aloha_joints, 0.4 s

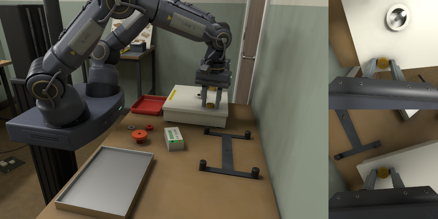R joints -25 52 -8 66 -13 70 127, 569 -42 932, 0 0 -100, -98 21 0, 36. L joints -4 46 12 72 -30 71 -78, 570 142 931, 0 0 -100, -98 21 0, 36. Torso joints 481. Base. Camera 572 -795 1254, -20 88 -43, 97 22 1
[-0.077, 0.795, 0.202, 1.256, -0.517, 1.231, -1.354, 0.33, -0.437, 0.910, -0.147, 1.151, -0.223, 1.214, 2.216, 0.33, 0.481, 0.000, 0.000, 0.000]

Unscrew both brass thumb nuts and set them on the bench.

[-0.021, 0.805, 0.302, 1.254, -0.588, 1.259, -1.830, 0.00, -0.498, 0.919, -0.266, 1.150, -0.123, 1.206, 2.674, 0.00, 0.481, 0.000, 0.000, 0.000]
